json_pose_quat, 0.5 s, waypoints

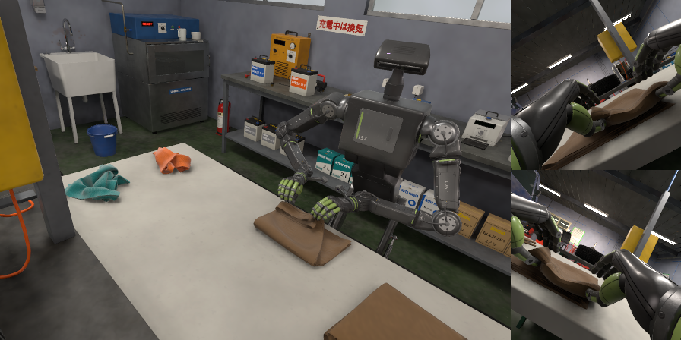R 387 -178 853, 80 23 -56, 57 3 82, 34, tips 15 22 125, 21 71 126, 4 71 125, -13 71 122, -28 73 109. L 404 -52 855, 76 -36 -55, -54 13 -83, 33, tips 15 -22 125, 21 -70 125, 4 -70 125, -13 -71 122, -28 -73 109. Base. Camera 1331 312 1549, -72 -51 -47, -61 79 8
{"right": {"position": [0.387, -0.178, 0.853], "rotation": [0.257, 0.575, 0.670, 0.392], "gripper": 0.034, "thumb": [0.015, 0.022, 0.125], "index": [0.021, 0.071, 0.126], "middle": [0.004, 0.071, 0.125], "ring": [-0.013, 0.071, 0.122], "little": [-0.028, 0.073, 0.109]}, "left": {"position": [0.404, -0.052, 0.855], "rotation": [0.232, -0.513, 0.715, -0.415], "gripper": 0.033, "thumb": [0.015, -0.022, 0.125], "index": [0.021, -0.070, 0.125], "middle": [0.004, -0.070, 0.125], "ring": [-0.013, -0.071, 0.122], "little": [-0.028, -0.073, 0.109]}, "base": [0.000, 0.000, 0.000]}

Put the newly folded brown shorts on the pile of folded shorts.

{"right": {"position": [0.377, -0.177, 0.861], "rotation": [0.216, 0.598, 0.685, 0.357], "gripper": 0.050, "thumb": [0.015, 0.014, 0.125], "index": [0.021, 0.079, 0.125], "middle": [0.004, 0.079, 0.125], "ring": [-0.012, 0.079, 0.122], "little": [-0.028, 0.081, 0.109]}, "left": {"position": [0.394, -0.051, 0.862], "rotation": [0.195, -0.534, 0.733, -0.373], "gripper": 0.049, "thumb": [0.015, -0.015, 0.125], "index": [0.021, -0.079, 0.125], "middle": [0.004, -0.079, 0.125], "ring": [-0.013, -0.080, 0.122], "little": [-0.028, -0.081, 0.109]}}
